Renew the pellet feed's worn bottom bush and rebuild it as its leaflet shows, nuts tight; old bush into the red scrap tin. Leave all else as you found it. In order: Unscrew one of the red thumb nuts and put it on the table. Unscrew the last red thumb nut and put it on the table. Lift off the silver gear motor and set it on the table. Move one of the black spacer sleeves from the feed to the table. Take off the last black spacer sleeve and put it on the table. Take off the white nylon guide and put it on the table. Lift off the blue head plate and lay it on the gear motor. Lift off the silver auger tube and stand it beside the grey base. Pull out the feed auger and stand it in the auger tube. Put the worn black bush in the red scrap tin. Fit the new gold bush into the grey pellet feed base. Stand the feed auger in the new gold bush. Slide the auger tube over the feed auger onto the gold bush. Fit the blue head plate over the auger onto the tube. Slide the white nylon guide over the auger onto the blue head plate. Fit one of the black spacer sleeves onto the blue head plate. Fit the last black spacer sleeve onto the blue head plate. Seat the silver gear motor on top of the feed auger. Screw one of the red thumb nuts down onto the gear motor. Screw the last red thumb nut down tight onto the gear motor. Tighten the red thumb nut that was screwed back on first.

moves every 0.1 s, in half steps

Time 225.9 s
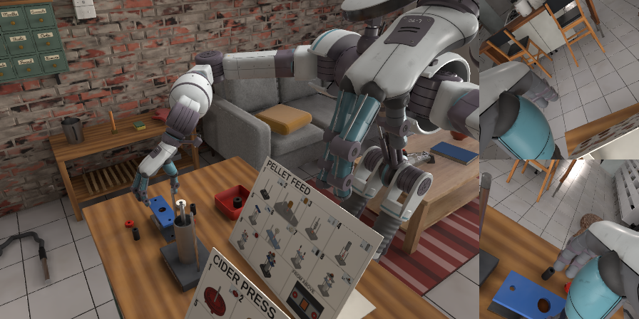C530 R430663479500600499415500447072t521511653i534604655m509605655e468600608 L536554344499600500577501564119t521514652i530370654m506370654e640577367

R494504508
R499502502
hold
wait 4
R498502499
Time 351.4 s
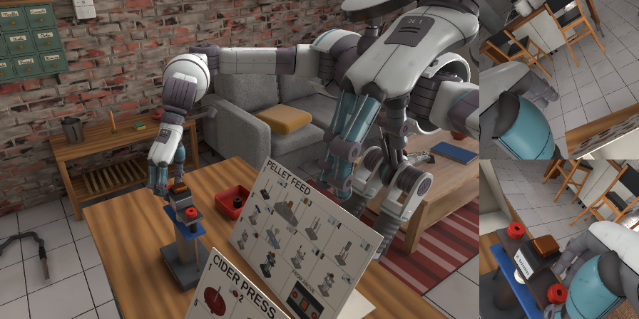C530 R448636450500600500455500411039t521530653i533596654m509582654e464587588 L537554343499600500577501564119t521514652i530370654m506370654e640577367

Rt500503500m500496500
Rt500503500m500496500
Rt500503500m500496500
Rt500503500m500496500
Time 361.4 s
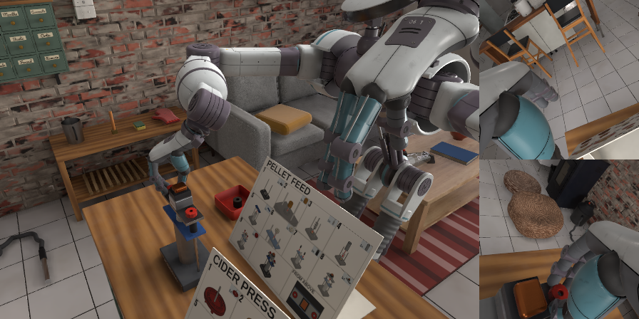C530 R447636450500600500402500519018t518536652i535572654m508577655e466581560 L537554343499600500577500564119t521514652i530370654m506370654e640577367

R501500502m499501500
Rt501500500i500501500m500501500
Rt500498500i500502500m500503500
Rt501494500i500509500m501507500
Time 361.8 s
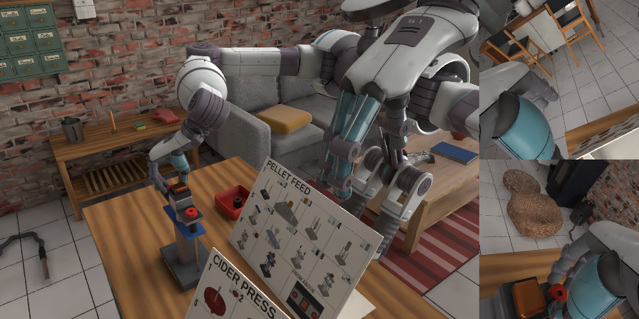C530 R447636450500600500402500520022t518534653i535575654m507578655e466581560 L536554344499600500577501564119t521514652i530370654m506370654e640577367

Rt502490500i500514500m501510500
Rt502493500i499512500m501509500
Rt502497501
Ri499502501
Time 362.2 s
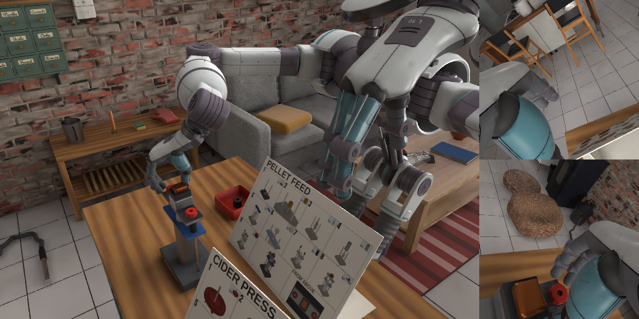C530 R448636450500600500402500520043t521526653i534589654m509589655e466581560 L537554343499600500577501564119t521514652i530370654m506370654e640577367

R500498500t501501500
R500492500
R500482500
R500466500500498500500e504462501
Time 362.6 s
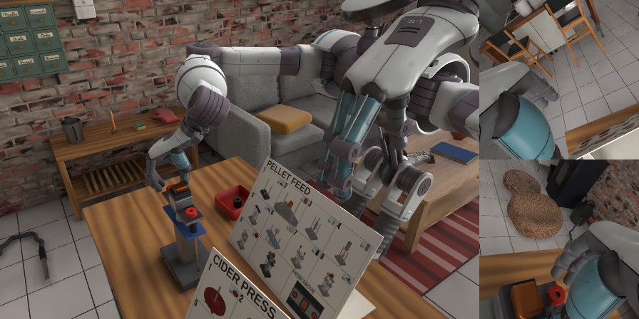C530 R448634450500600500402500520042t521527653i534589655m509589655e466580560 L536554343499600500577500564119t521514652i530370654m506370654e640577367

R501452498500496500500e507440502
R506444490500484500500e507446502
R512454484500472500500e503466512
R513462480500466500500e502476514
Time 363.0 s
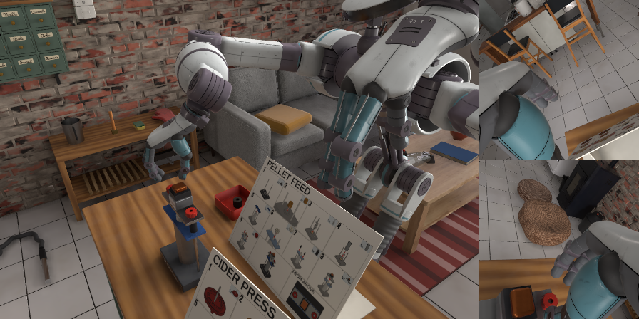C530 R449623448500600500400500506042t521527653i534589655m509589655e467570561 L537554343499600500577501564119t521514652i530370654m506370654e640577367

R512472478500464500500e500488515
R512480478500464500500
R514484477500462500500
R514486477498462501500
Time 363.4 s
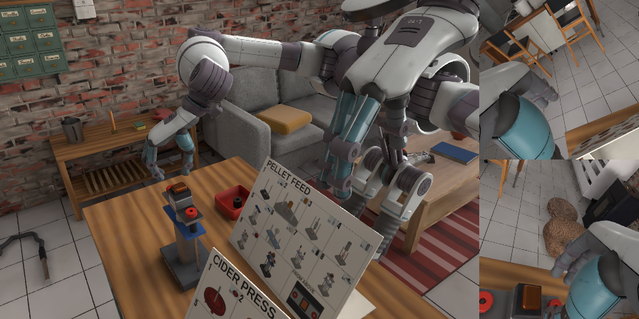C530 R452619443499600501402500479042t521527653i534589655m509589655e467568563 L536554343499600500577501564119t521514652i530370654m506370654e640577367

R514488477498462499500
R514490477499464498500
R514492477499464498500
R514494477498464501500
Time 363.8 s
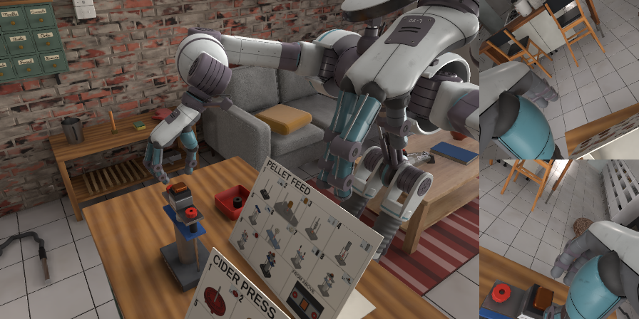C530 R455617438500600501411500454042t521527653i534589655m509589655e467569565 L537554343499600500577501564119t521514652i530370654m506370654e640577367

R513496480498462501500
R513498480499462498500
R512498478499462498500
R514498475498464499500
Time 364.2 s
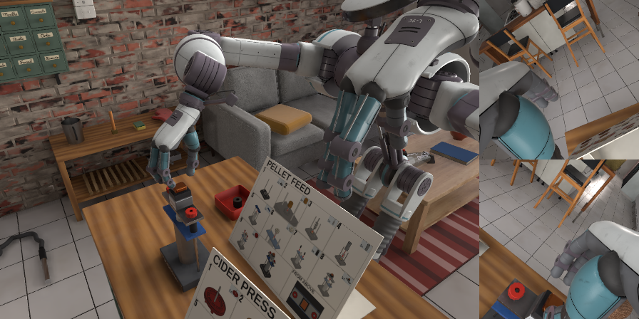C530 R458616433500600501427500431042t521527653i534589655m509589655e466571566 L537554344499600500577501564119t521514652i530370654m506370654e640577367

R514500477498464501500
R514504477500462500500
R514506477499462498500
R514506477499464498500
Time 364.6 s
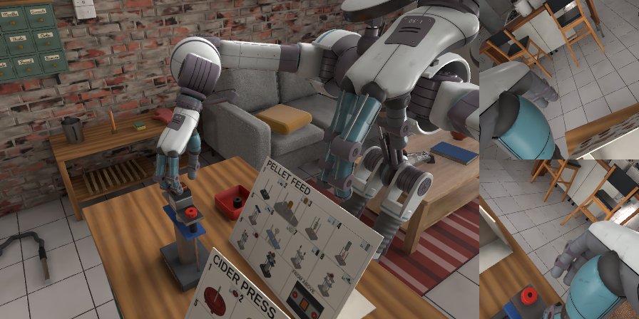C530 R461617428500600500448500414042t521527653i534589655m509589655e466574566 L537554343499600500577501564119t521514652i530370654m506370654e640577367

R514508477498464499500
R512516478499464498500
R511522480499466498500
R509520487500478500500
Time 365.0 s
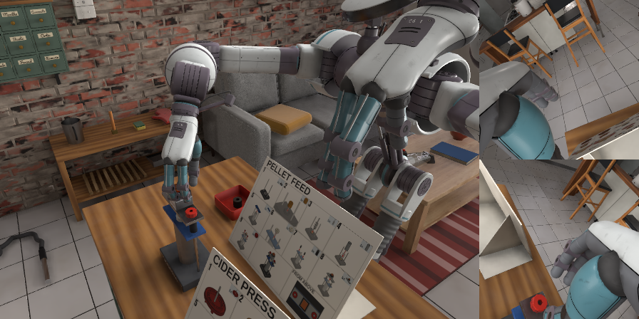C530 R463620424500600500471500404042t521527653i534589655m509589655e465579563 L537554343499600500577501564119t521514652i530370654m506370654e640577367

R505518495500488500500
R501510498
R502504499
hold
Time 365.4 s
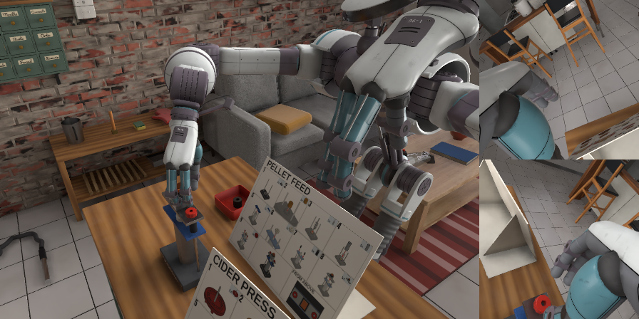C530 R464622424500600500474500403042t521527653i534589655m509589655e465581562 L537553343499600500577501564119t521514652i530370654m506370654e640577367

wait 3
R498500501
hold
R498500501
hold
hold
R499508498
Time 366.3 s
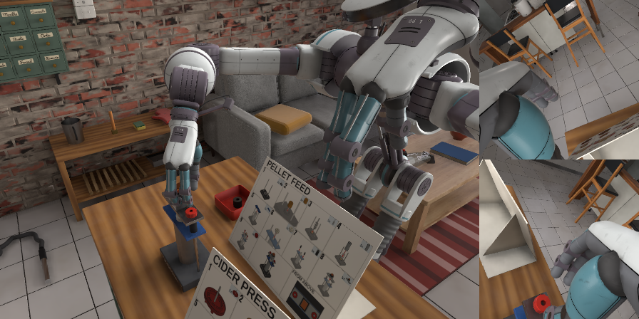C530 R464622424500600500474500404042t521527653i534589655m509589655e465581562 L537554343499600500577501564119t521514652i530370654m506370654e640577367

R499518498
R499534498
R499544498
R500548500
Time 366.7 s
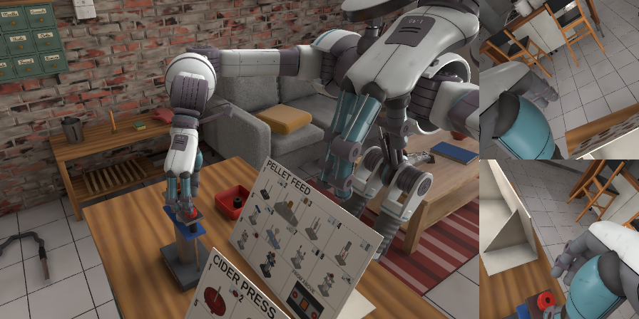C530 R464628423500600500474500404042t521527653i534589655m509589655e465584562 L537554343499600500577501564119t521514652i530370654m506370654e640577367

R500542500
R500532500
R502522499
R502510499e501500502
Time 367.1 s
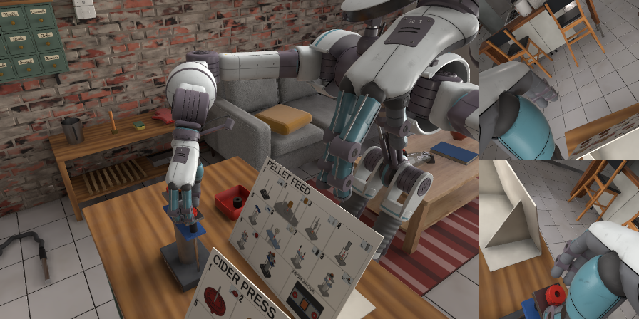C530 R464635423500600500474500403042t521527653i534589655m509589655e465588563 L536554343499600500577501564119t521514652i530370654m506370654e640577367

R500504500e501496502
Re501496502
hold
Rt500501500i499497500m500498500
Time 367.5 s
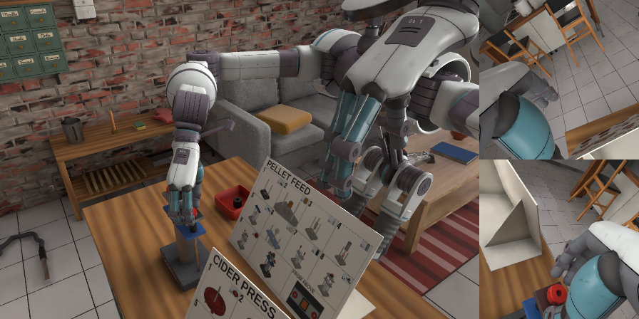C530 R464636423500600500474500404042t521527653i534589655m509589655e465587563 L537554343499600500577501564119t521514652i530370654m506370654e640577367

Rt500504500i499494500m500495500
Ri500494500
Rt500504500i500494500m501495500
Rt500503500i500494500m501495500
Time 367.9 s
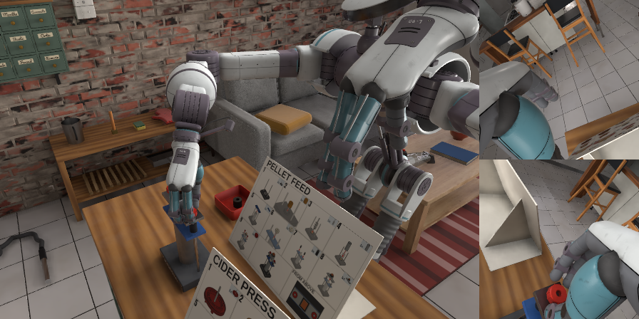C530 R463636423500600500474500404032t521531653i534583655m509584655e465587563 L537554343499600500577501564119t521514652i530370654m506370654e640577367

Rt500503500i500494500m500495500
Rt500504500i500494500m500495500
Rt500504500i500494500m500495500
Rt500499500i500494500m500495500
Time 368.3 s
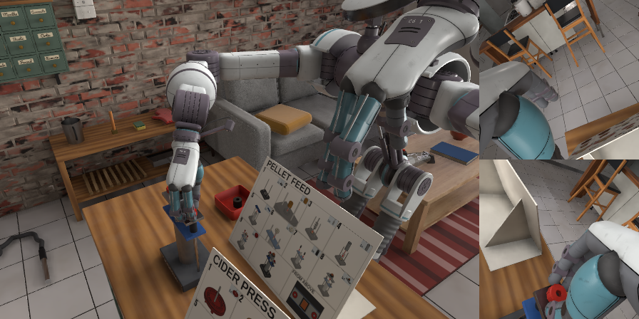C530 R464636423500600500474500404022t521534653i534576655m509578655e465587563 L537554343499600500577501564119t521514652i530370654m506370654e640577367

Ri500498500m500494500
Ri500499499m500494500
Rt500507499i499494498m500497498
Rt502520495i498488496m499493495
Rt503531490i497483494m499488493
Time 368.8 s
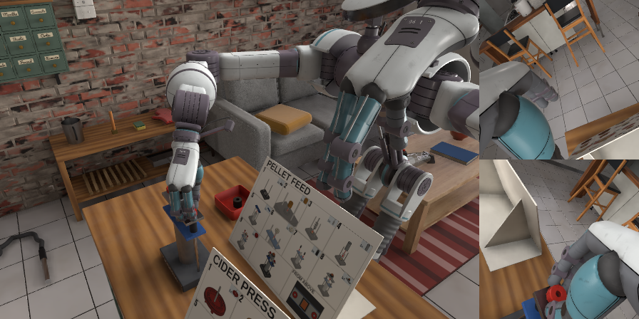C530 R463636423500600500474500404018t521534653i534573655m509573654e465587563 L537554343499600500577500564119t521514652i530370654m506370654e640577367

R501500502500502500500t502525492i498486495m499489495
R498500501500508500500t502522494i498487496m499491496
R496500501498516501500
R496500501500528500500
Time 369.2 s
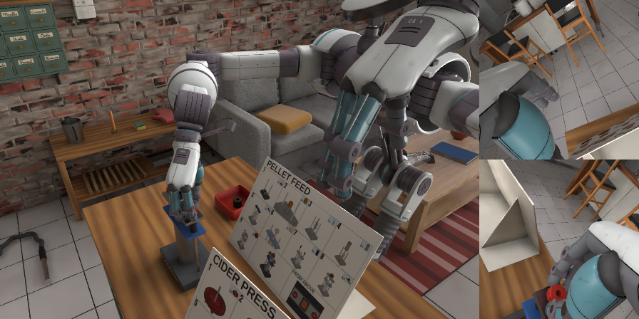C530 R463636423500600500468500405017t521535653i535572655m509573654e465587563 L537554343499600500577501564119t521514652i530370654m506370654e640577367

R496500501500540500500
R498500499500546500500t504525492i496486494m499489495
R498500499500546500500t505522493i497488495m500491496
R498500501501546502500
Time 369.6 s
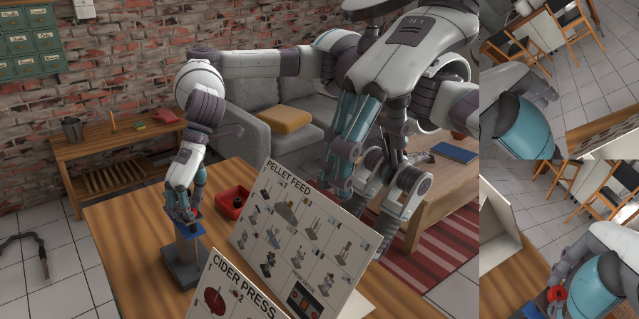C530 R463636423501600500441500419017t519535653i534571655m508573654e466584560 L537554343499600500577501564119t521514652i530370654m506370654e640577367

R498500501501546502500t506526492i497487495m500489495
R498500499501546502500t507529491i496486495m499488495
R498500499500546500500t507526492i496487495m499489495
R498500499502546499500t507529491i496486495m499488495
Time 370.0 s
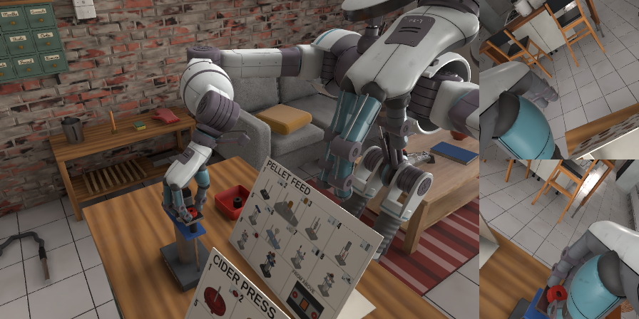C530 R463636423500600499418500442017t519535653i534571655m509573654e467582554 L537553344499600500577501564119t521514652i530370654m506370654e640577367

R498500499502546499500t508532489i497484494m499486494
R499500498502546501500e512482455
R499500498502546501500
R499500498502548499500t509532489
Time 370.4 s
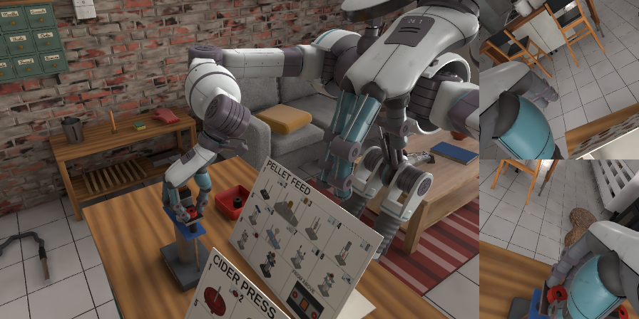C530 R463636424500600500404500472016t517535653i535570655m509573654e469580546 L537554344499600500577500564119t521514652i530370654m506370654e640577367

R499500498500546500500
R499500498501536502500t511532489
R499500498502524501500
R499500498502512499500
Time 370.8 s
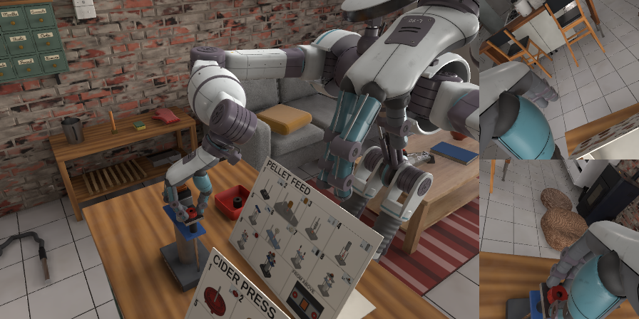C530 R463636424499600499400499498016t517535653i535570654m509574654e471579538 L537553344499600500577501564119t521514652i530370654m506370654e640577367

Rt513533489i496485494
hold
hold
Rt507517496i498492497m499493497
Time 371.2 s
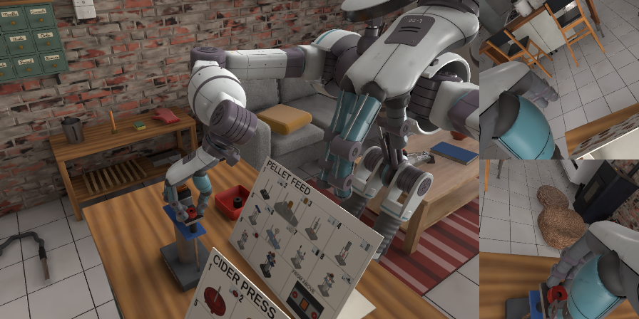C530 R463636424500600500400500499016t518535653i535570655m509573654e472579538 L537553344499600500577501564119t521514652i530370654m506370654e640577367

Rt499500500i500499500m500500501
Ri500500499m500501500
Rt499500500i500501500
Rt500500499m500501499
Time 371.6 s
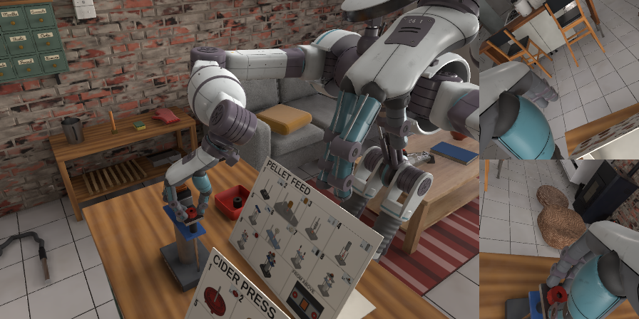C530 R463636424500600500400500499021t516532653i535571655m509575654e472579538 L537554343499600500577501564119t521514652i530370654m506370654e640577367

Ri500501500m500501500
Rt501497500i500505500m500505500
Rt503494500i499513500m500511500
Rt505492500i499516500m500512500
Rt504496500i499511500m500508500
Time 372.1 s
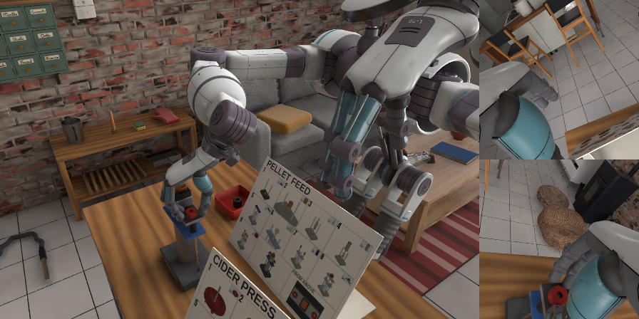C530 R463636423500600500400500499037t519527653i534583655m509585654e472579538 L537554343499600500577501564119t521514652i530370654m506370654e640577367

Rt502500500m500503500
Rt501502501
R500500500500494500500t500503501
R499500498500482500500
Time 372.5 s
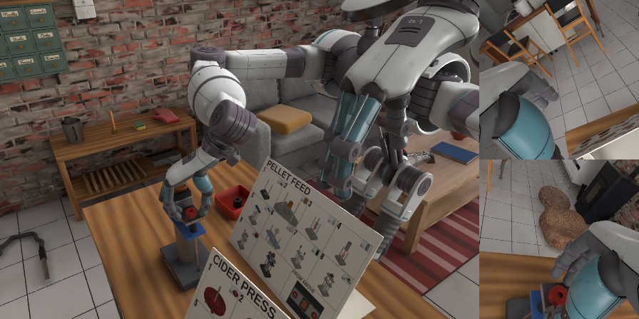C530 R463636423500600500400500496040t521527653i534588655m509588654e472579538 L537554343499600500577501564119t521514652i530370654m506370654e640577367

R500500500500464500500t500501500
R500500500500444500500
R499498502500430500500
R499498502498426501500
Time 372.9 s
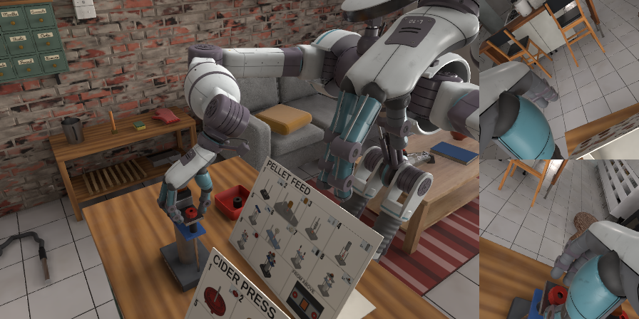C530 R463636423499600501410500456039t521528653i534588655m509588654e469579547 L537554343499600500577501564119t521514652i530370654m506370654e640577367

R499500502498424499500
R499500502499424498500
R498500501499424498500
R500500500498424499500
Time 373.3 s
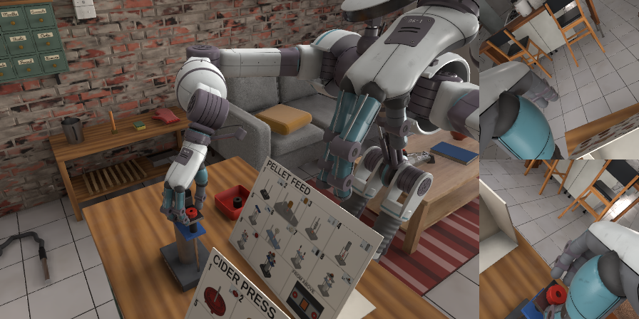C530 R463636423499600501446501416039t521528653i534588655m509588654e466582559 L537554343499600500577501564119t521514652i530370654m506370654e640577367

R500500500498434499500
R498500501498452499500
R498498501498472499500
R500500500499488498500
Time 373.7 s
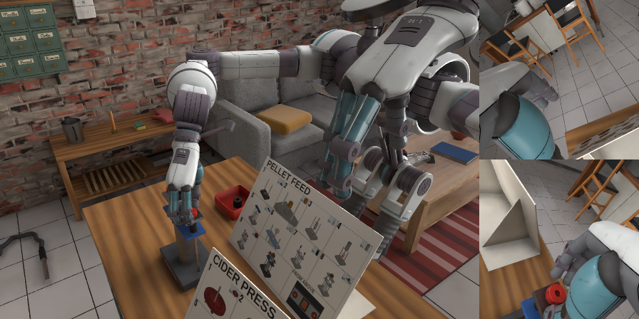C530 R463636423499600500474500404039t521528653i534588655m509588654e465586563 L536554343499600500577501564119t521514652i530370654m506370654e640577367

R500500500
R500500500499500498500
hold
R500500500t500504500i500496500m500497500
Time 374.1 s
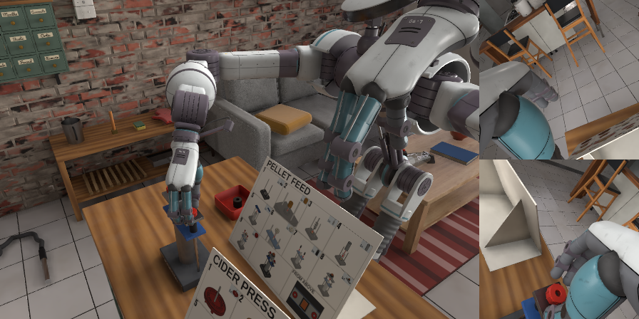C530 R463636423500600500474500403039t521528653i534588655m509588654e465587563 L537554343499600500577501564119t521514652i530370654m506370654e640577367

Rt500506500i500495500m500495500
Ri500495500m500495500
Rt500505500i500495500m500495500
Rt500499500i500495500m500495500
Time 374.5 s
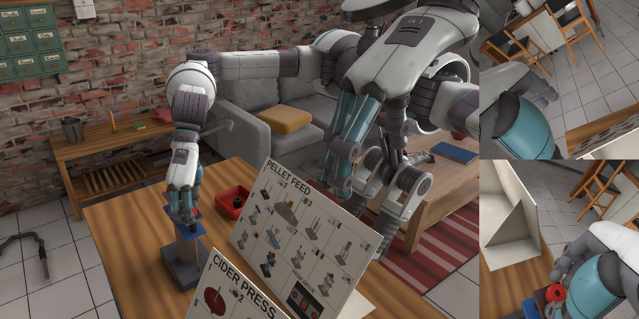C530 R463636423500600500474500403028t521533654i534581655m509582654e465587563 L537554343499600500577501564119t521514652i530370654m506370654e640577367

Rt500499500i500495500m500495500
Ri500495500m500495500
Ri500495500m500495500
Ri500494500m500495500
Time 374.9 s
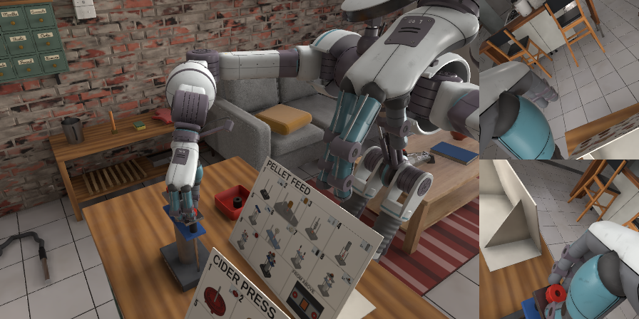C530 R463636423500600500474500403023t521532654i534575655m509575654e465586563 L537554343499600500577501564119t521514652i530370654m506370654e640577367

Ri500494500m500495500
Ri499500500m500495500
Rt501504499i499497499m500499499
Rt502516496i498492497m499495497
Rt503526493i498486496m499490495
Rt502525493i498487495
Ri498486495
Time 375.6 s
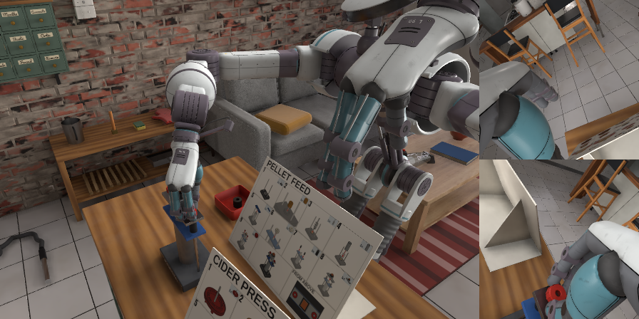C530 R463636423500600500474500403017t521535653i534573655m509572654e465587563 L537554343499600500577501564119t521514652i530370654m506370654e640577367

R500500500500504500500
R500500500500512500500t502525492i497486495m499489495
R498500501500522500500t503528491i496485494m499488494
R500498500500534500500t504531490i496483494m499486494
